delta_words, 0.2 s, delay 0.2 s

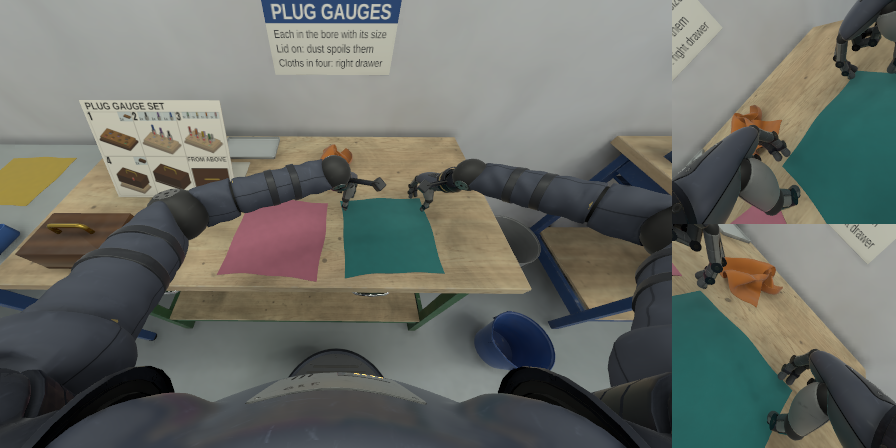R 269 555 490, 0 100 -1, -29 1 96, 46, tips 15 17 124, 24 77 125, 6 78 125, -10 40 66, -21 39 60. L 37 534 474, -1 100 -2, -27 -2 -96, 43, tips 15 -19 124, 24 -75 125, 6 -77 125, -10 -40 65, -21 -39 59. Base. Head 0 54. Camera 1493, 0 81 58, 100 0 0

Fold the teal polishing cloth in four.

R down 18 away 3 tipaway 0 close 1t500500500i500500500m500499500r500500500l500500500 L right 5 down 37 away 10 tipaway 0 open 4t500503500i500498500m500500500r500500501l501501500 B500500500
